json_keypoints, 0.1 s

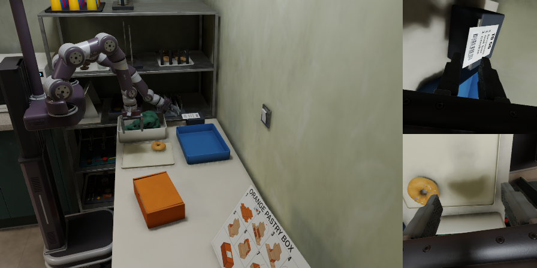R 377 -70 973, 0 0 -100, -100 2 0, 88. L 699 215 910, 80 -8 -59, 59 -5 81, 28. Base. Camera 246 -1661 1803, 28 83 -48, 95 -31 2
{"right": {"points": [377.2, -70.4, 1093.1, 431.0, -71.0, 973.1, 323.4, -69.2, 973.1]}, "left": {"points": [602.6, 224.7, 980.8, 713.0, 213.4, 929.2, 684.8, 216.0, 890.5]}, "base": [0.0, 0.0, 0.000]}

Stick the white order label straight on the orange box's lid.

{"right": {"points": [377.8, -70.3, 1093.0, 431.5, -70.9, 972.9, 323.8, -69.1, 973.0]}, "left": {"points": [619.1, 227.8, 960.9, 730.8, 215.2, 911.9, 701.9, 218.0, 871.0]}, "base": [0.0, 0.1, 0.000]}
